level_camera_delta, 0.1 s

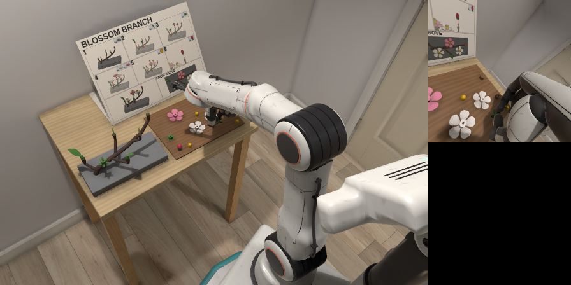R 59 945 843, 1 100 0, 55 0 84, 0, tips 24 50 155, 27 77 157, 9 61 95, -14 58 84, -30 58 76. Base. Camera 997, 3 79 62, 100 -4 0

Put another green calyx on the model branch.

R459462481500491500500t501505498i501496498m500501498r499501498l500501498 B500500500
